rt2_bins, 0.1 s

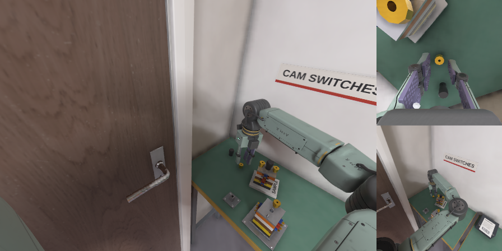R 769 109 54, 0 0 -100, -69 72 0, 33. Base. Camera 231 48 549, 70 46 -55, 54 -84 0

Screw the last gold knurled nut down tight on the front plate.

0 128 128 123 128 128 126 186 128 128 128
